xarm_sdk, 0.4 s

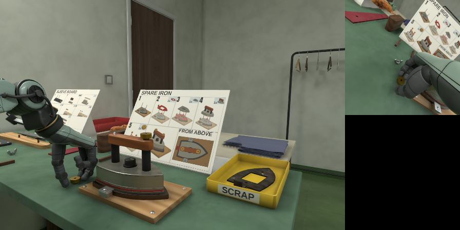R 580 62 859, 0 0 -100, 99 -13 0, 32, tips 20 29 149, 30 81 150, 8 79 150, -13 48 79. Base. Camera 165 -450 1108, 89 44 -12, 44 -90 0
arm.set_servo_cartesian([580.0, 62.4, 859.3, -180.0, 0.1, 82.7])
arm.set_gripper_position(235)
arm.move_thumb(19.7, 28.9, 149.2)
arm.move_index(30.4, 81.2, 149.7)
arm.move_middle(7.9, 78.5, 149.7)
arm.move_ring(-13.2, 48.3, 79.4)
base.move(0.0, 0.0, 0.0)

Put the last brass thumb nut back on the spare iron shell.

arm.set_servo_cartesian([580.2, 62.3, 857.6, -180.2, 0.2, 82.7])
arm.set_gripper_position(134)
arm.move_thumb(19.7, 36.1, 148.1)
arm.move_index(30.4, 74.7, 149.7)
arm.move_middle(7.9, 70.6, 149.8)
arm.move_ring(-13.3, 48.3, 79.5)
